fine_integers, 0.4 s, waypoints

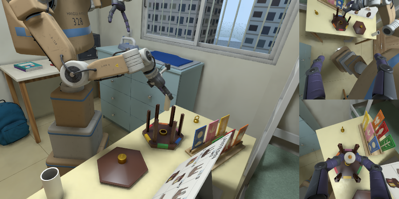R 540 -180 248, 57 26 -78, 44 -90 1, 20, tips 0 -18 145, 0 19 146. L 263 101 521, 14 -47 -87, -55 -77 33, 126, tips 0 75 146, 0 -74 147. Base. Camera 437 -918 597, 2 89 -45, 100 2 7
53960,-18007,24799,-27680,-6415,-9735,2038,0,-1754,14516,0,1944,14598,26328,10096,52109,25789,-7250,3742,12610,0,7457,14601,0,-7408,14653,0,0,0

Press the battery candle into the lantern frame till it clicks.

53953,-17867,15943,-27768,-6291,-9599,557,0,670,13399,0,-1832,12502,26312,10100,52111,25792,-7253,3741,12610,0,7458,14600,0,-7410,14652,4,4,0
